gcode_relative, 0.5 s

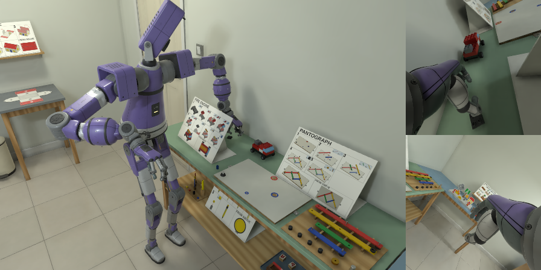R 457 -317 289, 40 -9 -91, 92 4 40, 42, tips 15 18 124, 24 75 125, 6 76 125, -10 40 66. L 194 516 32, 3 -11 -99, -97 -25 0, 25, tips 16 -19 106, 16 -75 107, 6 -44 74, -10 -40 66. Base. Camera 1218 -854 981, -61 63 -48, 72 69 -1

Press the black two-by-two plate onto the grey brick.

T1 G91 G1 X0.0 Y0.0 Z0.0 A0.0 B0.0 C0.0 S41.9
T2 G91 G1 X-47.8 Y12.7 Z-14.4 A-4.0 B-0.8 C1.2 S25.2
